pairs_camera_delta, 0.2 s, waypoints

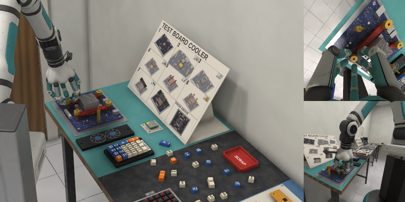R -306 -12 1844, 16 80 58, 36 50 -79, 35, tips 0 -26 146, 25 -8 146, 14 20 146, -15 21 146, -25 -8 146. Base. Camera 1085, 4 -83 -56

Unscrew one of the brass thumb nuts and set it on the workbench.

position x=+0 y=+5 z=+3 grip=+2 thumb thumb_x=+0 thumb_y=-1 thumb_z=+1 index index_x=+1 index_y=-1 index_z=+1 middle middle_x=+2 middle_y=+2 middle_z=+1 ring ring_x=-1 ring_y=+1 ring_z=+1 little little_x=-1 little_y=+0 little_z=+1 | base forward=+0 left=+0 turn_left=+0.0
